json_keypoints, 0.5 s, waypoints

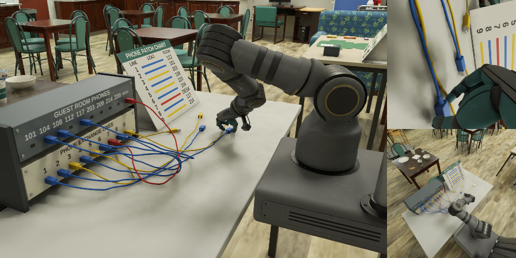R 389 -301 835, -1 -54 -84, 100 -1 0, 14, tips 13 21 105, 13 58 105, 5 37 62. Base. Camera 48 768 1312, 37 -84 -39, -91 -40 0
{"arm": {"points": [389.6, -236.4, 935.8, 371.8, -301.1, 834.9, 405.8, -301.6, 834.9], "thumb": [12.9, 20.9, 104.7], "index": [12.8, 58.2, 105.2], "middle": [5.4, 36.7, 62.0]}, "base": [0.0, 0.0, 0.000]}

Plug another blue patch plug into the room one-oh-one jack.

{"arm": {"points": [389.4, -236.3, 935.7, 376.5, -301.1, 834.8, 400.8, -301.4, 834.9], "thumb": [12.9, 28.3, 104.7], "index": [12.8, 51.5, 105.2], "middle": [5.3, 36.3, 61.6]}, "base": [1.0, 0.0, 0.000]}
